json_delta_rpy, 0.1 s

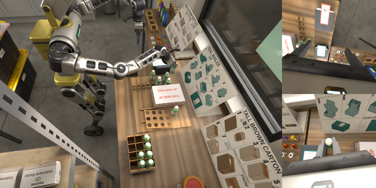R 715 -36 165, 65 18 -74, 27 -96 0, 21. L 455 97 294, 0 0 -100, 0 100 0, 110. Base. Camera 388 -794 948, 7 54 -84, 100 -7 4

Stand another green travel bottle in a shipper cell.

{"right": {"position": {"x": -7.0, "y": -13.2, "z": 13.7}, "rotation": {"roll": 0.0, "pitch": 0.0, "yaw": -0.5}, "grip": 0.13}}
